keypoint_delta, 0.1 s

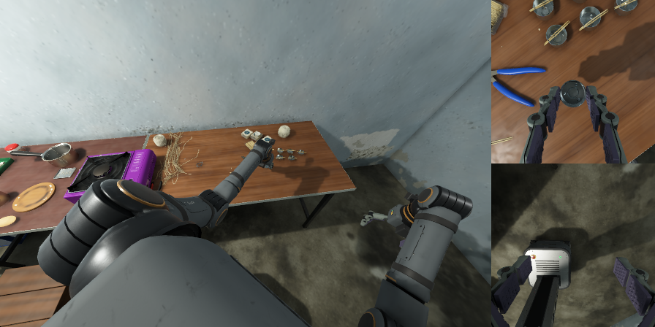R 460 582 173, 0 100 0, 80 0 -60, 106. L 113 692 565, 19 91 36, 88 0 -47, 37. Camera 760, 0 77 64, 100 0 0

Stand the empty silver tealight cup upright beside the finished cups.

R500500500500500500500501500 L557499482502501491516501497
